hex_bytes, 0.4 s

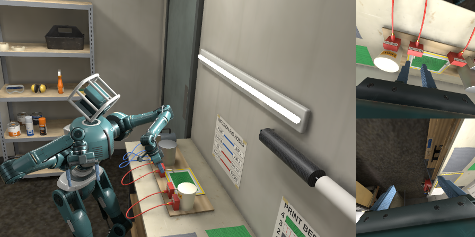R -358 810 1143, 21 88 -42, 89 1 46, 110. L -26 933 1473, 39 91 13, -29 0 96, 28. Base. Camera 1137, 3 39 92, 100 -7 0

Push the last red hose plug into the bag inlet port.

done
